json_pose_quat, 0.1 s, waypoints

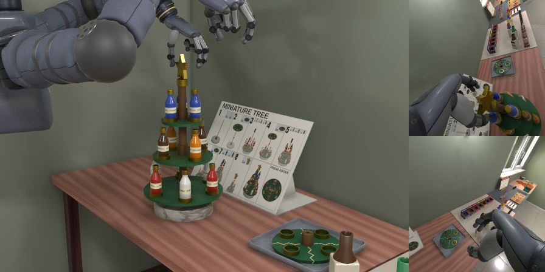R 476 -337 1334, 31 29 -90, 69 -72 0, 43, tips 14 18 124, 24 75 125, 6 76 125, -10 40 66, -22 39 60. L 519 77 1228, 0 0 -100, -78 62 0, 65, tips 14 -6 124, 24 -86 126, 7 -86 125, -10 -41 66, -21 -39 59. Base. Camera 34 -1324 1409, 35 90 -26, 93 -36 0
{"right": {"position": [0.476, -0.337, 1.334], "rotation": [0.081, -0.905, -0.364, -0.204], "gripper": 0.043, "thumb": [0.014, 0.018, 0.124], "index": [0.024, 0.075, 0.125], "middle": [0.006, 0.076, 0.125], "ring": [-0.010, 0.040, 0.066], "little": [-0.022, 0.039, 0.060]}, "left": {"position": [0.519, 0.077, 1.228], "rotation": [0.000, 0.435, -0.900, 0.002], "gripper": 0.065, "thumb": [0.014, -0.006, 0.124], "index": [0.024, -0.086, 0.126], "middle": [0.007, -0.086, 0.125], "ring": [-0.010, -0.041, 0.066], "little": [-0.021, -0.039, 0.059]}, "base": [0.000, 0.000, 0.000]}

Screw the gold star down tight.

{"right": {"gripper": 0.042, "thumb": [0.015, 0.018, 0.124], "ring": [-0.010, 0.040, 0.065]}, "left": {"position": [0.518, 0.077, 1.228], "gripper": 0.046, "thumb": [0.015, -0.019, 0.124], "index": [0.024, -0.076, 0.126], "middle": [0.007, -0.074, 0.125], "ring": [-0.010, -0.041, 0.065]}}
